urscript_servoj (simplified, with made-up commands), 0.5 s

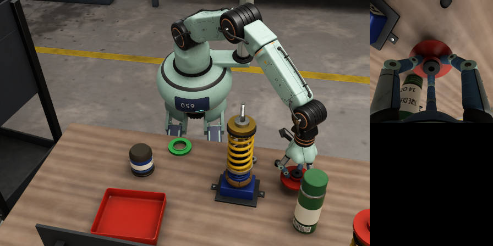R joints -37 47 70 -8 55 -55, 471 374 75, -1 -1 -100, -10 99 -1, 41, tips 0 -28 146, 24 15 146, -25 14 146. Torso joints 166. Base. Camera 1410 129 1097, -75 -9 -65, -8 100 -4
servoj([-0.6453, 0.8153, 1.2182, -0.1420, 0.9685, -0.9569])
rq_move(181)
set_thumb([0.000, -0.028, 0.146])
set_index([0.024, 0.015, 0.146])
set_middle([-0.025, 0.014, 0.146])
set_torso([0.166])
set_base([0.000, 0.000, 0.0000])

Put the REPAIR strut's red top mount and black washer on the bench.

servoj([-0.6363, 0.9014, 1.2122, -0.1492, 0.8876, -0.9568])
rq_move(207)
set_thumb([0.000, -0.018, 0.142])
set_index([0.009, 0.007, 0.140])
set_middle([-0.012, 0.007, 0.140])
set_base([0.000, 0.000, -0.0001])
